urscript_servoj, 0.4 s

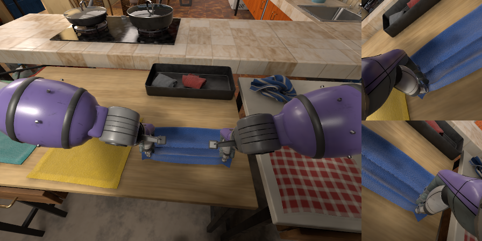R joints 120 46 -123 128 -138 67 -80, 421 -138 846, -17 0 -99, 98 -5 -17, 0, tips 14 36 126, 20 52 126, 4 50 126, -12 47 122. L joints 119 41 -120 123 44 -65 96, 437 103 847, -17 1 -99, -98 5 17, 1, tips 15 -36 125, 23 -51 126, 4 -51 125, -13 -48 122. Torso joints 426. Base. Head 0 49. Camera 166 0 1305, 66 0 -75, 0 -100 0
servoj([2.0916, 0.8105, -2.1484, 2.2330, -2.4086, 1.1689, -1.3960]) # right
rq_move(255) # right
set_thumb([0.014, 0.036, 0.126]) # right
set_index([0.020, 0.052, 0.126]) # right
set_middle([0.004, 0.050, 0.126]) # right
set_ring([-0.012, 0.047, 0.122]) # right
servoj([2.0685, 0.7104, -2.0964, 2.1517, 0.7764, -1.1343, 1.6710]) # left
rq_move(254) # left
set_thumb([0.015, -0.036, 0.125]) # left
set_index([0.023, -0.051, 0.126]) # left
set_middle([0.004, -0.051, 0.125]) # left
set_ring([-0.013, -0.048, 0.122]) # left
set_torso([0.426])
set_base([0.000, 0.000, 0.0000])
set_head([0.0014, 0.8497])

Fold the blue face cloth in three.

servoj([2.1380, 0.7913, -2.1277, 2.1399, -2.2045, 1.1109, -1.5333]) # right
set_thumb([0.018, 0.065, 0.115]) # right
set_index([0.019, 0.036, 0.120]) # right
set_middle([0.005, 0.044, 0.122]) # right
set_ring([-0.012, 0.048, 0.122]) # right
servoj([2.1218, 0.6781, -2.0922, 2.0596, 0.9714, -1.0864, 1.5494]) # left
rq_move(255) # left
set_thumb([0.018, -0.062, 0.115]) # left
set_index([0.020, -0.037, 0.120]) # left
set_middle([0.005, -0.045, 0.122]) # left
set_ring([-0.012, -0.048, 0.122]) # left
set_head([0.0024, 0.8491])
